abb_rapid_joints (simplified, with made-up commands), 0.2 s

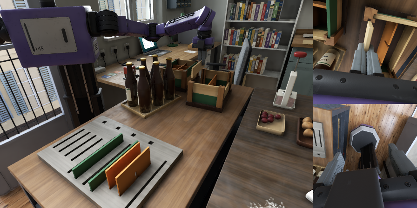R joints 156 53 56 108 -5 -125 111, 401 -240 413, 0 0 -100, -35 -94 0, 94. L joints 112 135 87 99 -55 -133 -25, 144 692 172, 0 0 -100, 60 80 0, 6. Torso joints 836. Base. Camera 1026 356 446, -87 9 -48, 13 99 -4
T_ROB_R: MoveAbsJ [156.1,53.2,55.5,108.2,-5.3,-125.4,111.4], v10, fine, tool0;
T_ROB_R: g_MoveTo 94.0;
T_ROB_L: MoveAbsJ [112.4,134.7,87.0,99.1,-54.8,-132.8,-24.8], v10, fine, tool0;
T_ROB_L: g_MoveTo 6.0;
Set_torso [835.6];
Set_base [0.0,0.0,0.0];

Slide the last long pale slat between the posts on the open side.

T_ROB_R: MoveAbsJ [156.1,53.2,55.5,108.3,-5.3,-125.4,111.5], v10, fine, tool0;
T_ROB_L: MoveAbsJ [113.5,134.9,85.8,98.8,-56.3,-132.0,-25.9], v30, fine, tool0;
T_ROB_L: g_MoveTo 0.0;
